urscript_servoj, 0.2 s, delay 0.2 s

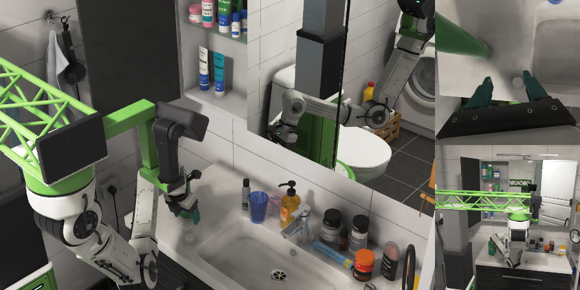R joints -95 24 -36 92 6 -94 -151, 106 525 86, -9 31 -95, 98 22 -2, 65. Torso joints 571. Camera 1279 -477 1344, -60 59 -54, 71 70 -2
servoj([-1.6583, 0.4167, -0.6235, 1.6045, 0.1068, -1.6399, -2.6296])
rq_move(80)
set_torso([0.571])

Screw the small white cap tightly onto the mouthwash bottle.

servoj([-1.6800, 0.5397, -0.5830, 1.4632, 0.2764, -1.8534, -2.6055])
rq_move(99)
